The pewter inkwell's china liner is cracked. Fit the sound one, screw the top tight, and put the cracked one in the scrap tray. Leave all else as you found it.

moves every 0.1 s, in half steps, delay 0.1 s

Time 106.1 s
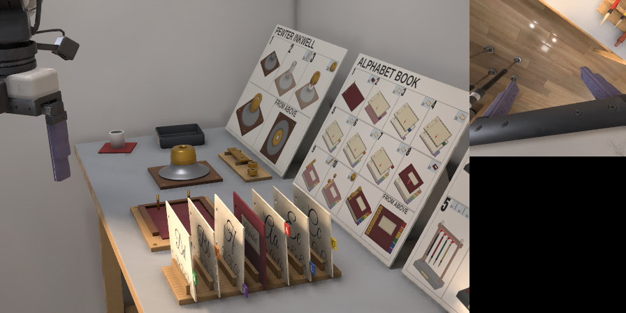C518 R433576486502600502587499451110e407530570

hold
B505500500
B516500500
B532500500
B547500500
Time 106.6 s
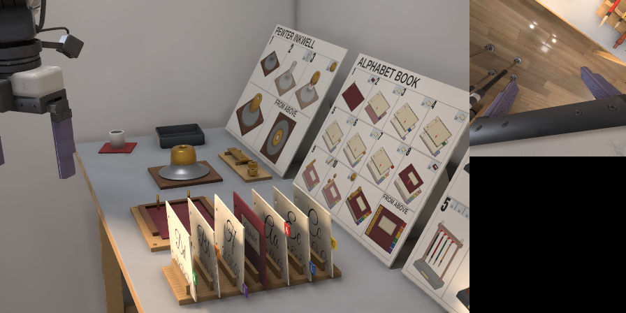C518 R438576489502600502587499451110e412529573

B557500500
B560500500
B556500501
B546500501
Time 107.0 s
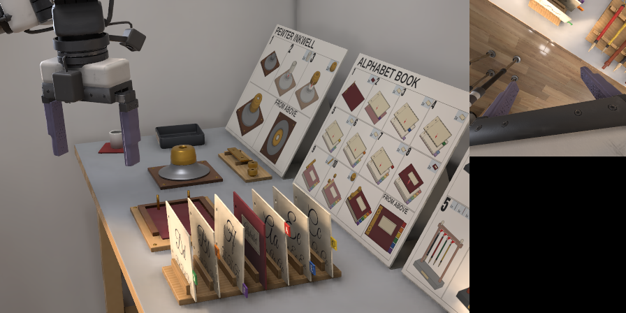C518 R460576503502600502587499451110e431529586

B532500500
B516500500
hold
hold
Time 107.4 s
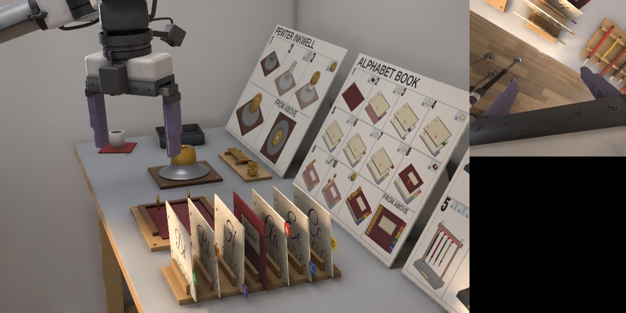C518 R465576507502600502587499451110e439530591

hold
hold
hold
hold
